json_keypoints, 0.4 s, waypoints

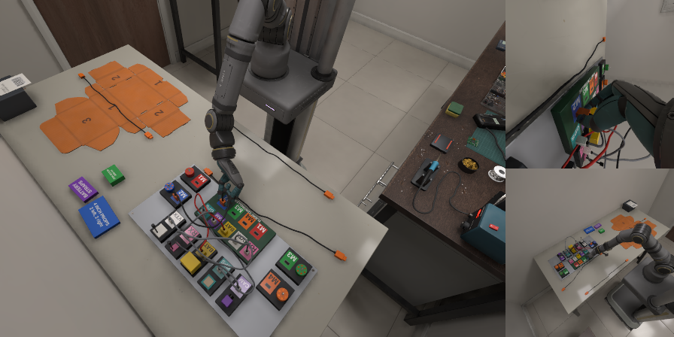R 519 239 39, 66 7 -75, -8 100 3, 5, tips 15 27 104, 13 53 106, 6 38 52. Base. Camera 748 511 696, -45 -36 -82, -67 74 5
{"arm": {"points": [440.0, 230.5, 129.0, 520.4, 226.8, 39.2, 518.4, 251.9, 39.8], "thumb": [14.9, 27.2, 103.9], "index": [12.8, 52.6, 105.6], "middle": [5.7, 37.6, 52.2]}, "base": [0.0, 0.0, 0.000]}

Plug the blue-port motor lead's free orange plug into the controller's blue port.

{"arm": {"points": [440.4, 230.6, 127.9, 521.1, 223.6, 38.0, 518.6, 254.9, 38.8], "thumb": [14.5, 23.9, 103.9], "index": [12.6, 56.8, 105.7], "middle": [5.7, 37.7, 53.1]}, "base": [-0.1, 0.1, 0.000]}
